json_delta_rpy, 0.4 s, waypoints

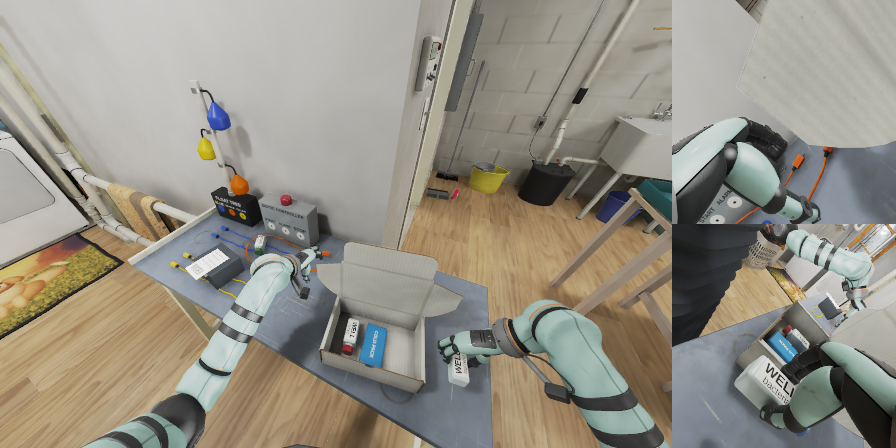R 347 -228 106, 0 0 -100, 21 98 0, 27, tips 13 20 104, 18 59 106, 4 60 105. L 566 132 112, 32 -11 -94, -88 32 -34, 68, tips 12 1 105, 18 -79 106, 4 -80 105. Base. Camera 124 9 645, 78 9 -62, 11 -99 -1

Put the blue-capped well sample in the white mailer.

{"right": {"position": {"x": 5.4, "y": 14.9, "z": 13.5}, "grip": 0.16, "thumb": {"thumb_x": 2.0, "thumb_y": 23.5, "thumb_z": -7.9}, "index": {"index_x": -0.7, "index_y": -16.1, "index_z": -4.4}, "middle": {"middle_x": -0.6, "middle_y": -7.8, "middle_z": -2.6}}, "left": {"position": {"x": 0.1, "y": -0.2, "z": 0.3}, "thumb": {"thumb_x": 0.1, "thumb_y": -0.1, "thumb_z": 0.0}, "index": {"index_x": 0.0, "index_y": -0.2, "index_z": 0.0}, "middle": {"middle_x": 0.0, "middle_y": -0.2, "middle_z": 0.0}}}
